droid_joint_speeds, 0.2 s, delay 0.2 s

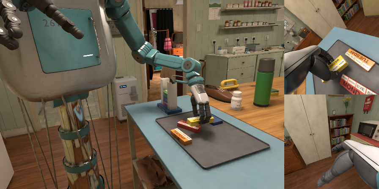R joints 102 32 -108 142 -136 112 7, 412 -147 430, 64 29 -71, 42 -91 0, 96, tips 15 -12 123, 21 106 124, 4 106 125. L joints -7 34 2 90 56 -53 -40, 372 371 82, -2 2 -100, -87 50 3, 31, tips 15 -24 124, 21 -70 125, 4 -71 126. Torso joints 509. Base. Camera 720 -245 416, -71 64 -30, 68 73 -7

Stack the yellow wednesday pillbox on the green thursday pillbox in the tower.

[0.00, 0.00, 0.00, 0.00, 0.00, -0.01, 0.00, 0.00, 0.000, 0.000, 0.000, 0.000, 0.000, 0.000, 0.000, 0.000, 0.000, -0.82, 0.58, 0.73, 0.29, 1.15, -0.59, -1.27, 0.83, 0.000, 0.000, 0.000, 0.000, 0.000, 0.000, 0.000, 0.000, 0.000, 0.000, 0.000, 0.000, 0.00]
